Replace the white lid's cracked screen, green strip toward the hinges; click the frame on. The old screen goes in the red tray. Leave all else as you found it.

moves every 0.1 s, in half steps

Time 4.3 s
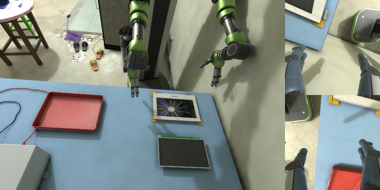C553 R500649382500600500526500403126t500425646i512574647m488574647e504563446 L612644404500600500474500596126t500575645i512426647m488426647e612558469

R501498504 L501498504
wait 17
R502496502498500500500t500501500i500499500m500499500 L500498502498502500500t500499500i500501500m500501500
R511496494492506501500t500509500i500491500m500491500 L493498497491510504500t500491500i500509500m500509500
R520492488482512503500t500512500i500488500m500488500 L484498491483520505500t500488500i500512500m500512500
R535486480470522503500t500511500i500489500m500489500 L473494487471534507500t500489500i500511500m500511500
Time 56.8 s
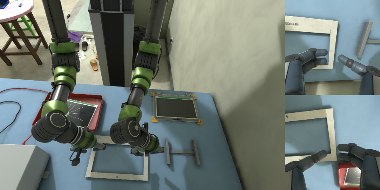C553 R460660296502600500400502504023t500480629i512519630m488519631e424616381 L520660295509600499599491495023t500521630i512481630m488481631e515608381

hold
R503500503
L503500503
hold
hold
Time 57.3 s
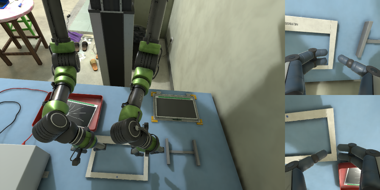C553 R460660296502600500400502504023t500480629i512519630m488519631e424616381 L520660295509600499599491495023t500521630i512481630m488481631e516608381

hold
L501498502
hold
R501500502 L501500502
R501508502 L501508502
R499522503 L501520502500498500500
R498538501498500501500 L499538503
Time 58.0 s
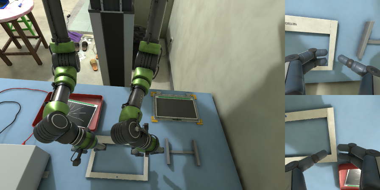C553 R460662297502600500400502504023t500480629i512519630m488519631e424616382 L520662295509600499599491495023t500521630i512481630m488481631e516608381

R496552501 L499550503
R498552501 L499552503
R498548501 L501546502
R500536500 L501536502501500502500
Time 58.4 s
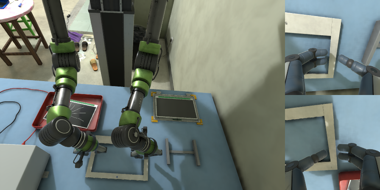C553 R460671296502600500400502504023t500480629i512519630m488519631e424616382 L520671295509600500599491496023t500521630i512481630m488481631e515608380

R501528502 L501528502
R501516502 L501518502
hold
hold
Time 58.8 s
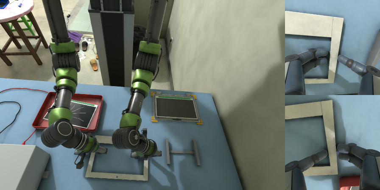C553 R460674296502600500400502504023t500480629i512519630m488519631e424616382 L520674295508600500600492496023t500521630i512481630m488481631e515608380

Rt500504500i500496500m500496500 Lt500495500i500504500m500504500
Ri500495500m500495500 Li500505500m500505500
Rt500505500m500495500 Lt500495500m500505500
Rt500505500i500495500m500495500 Lt500495500i500505500m500505500
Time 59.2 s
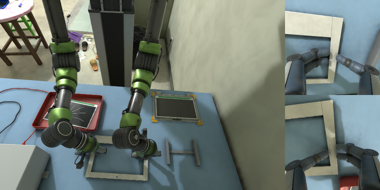C553 R460674296502600499400502504014t500484629i512515630m488515631e424616382 L520674295508600500600492496014t500516630i512485630m488485631e515608380

Rt500505500i500495500m500495500 Lt500495500i500505500m500505500
Rt500505500i500501500m500500499 L499498503t500495500i500505500m500505500
Rt500505501i500501500m500501500 Lt500494499i500505500m500505500
Rt500499500i500499499m500499499 Lt500496497i500503498m500503498
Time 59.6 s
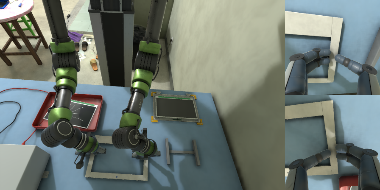C553 R460673296502600499400502504010t500489630i512515631m488515631e424616382 L520673295508600500600492496009t500514631i512488632m488488632e515607380

Rt500506496i500492497m500492497 Lt500488491i500508494m500508494
Rt500512490i500486493m500486493 Lt500481485i500513491m500514491
R501498502t500518486i500483491m500483491 L501498502t500480484i500515490m500515490
R501488502 L501488502i500515491
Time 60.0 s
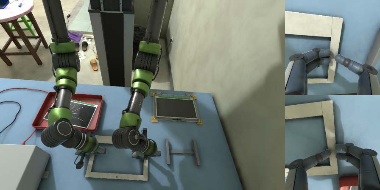C553 R460674296502600499400502504009t500488629i512514631m488514631e424616382 L520674295508600500600492496009t500514630i512488631m488488631e515608380

R501476502 L501474502
R501464502 L501464502
R501462502 L499462503
R501472502 L499472503
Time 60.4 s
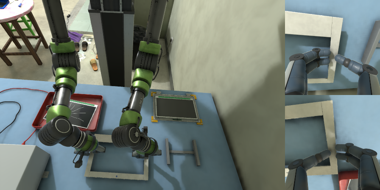C553 R460669296502600499400502504009t500488629i512514631m488514631e424616382 L520669295508600500600492496009t500514630i512488631m488488631e516608380

R501484502
hold
hold
hold
R504482505 L501482504
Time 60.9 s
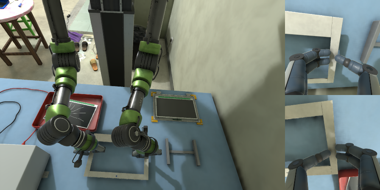C553 R460667296502600499400502504009t500488629i512514631m488514631e424616382 L520668295508600500600492496009t500514630i512488631m488488631e516608380

R510468511 L508468510
R532464531 L532464531
R559470554 L557470557500498500500
R585480577 L584482579
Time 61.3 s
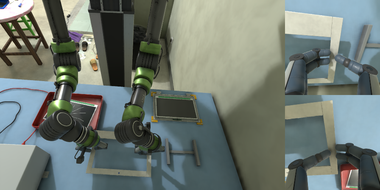C553 R464663300502600499400502504009t500488629i512514631m488514631e425617385 L524663298508600500600492496009t500514630i512488631m488488631e518611385

R601490592500498500500 L600490595
R608496599 L607496603
R610498600 L608498605
R610500600 L608498605
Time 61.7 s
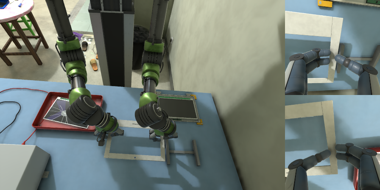C553 R480662315501600499400501504009t500488629i512514631m488514631e427620394 L540662314508600500600492496009t500514630i512488631m488488631e524618400

R610500600 L607498603
R610500600 L608500605501498497500
R610500600 L608500605
R610498600499498498500 L608500605
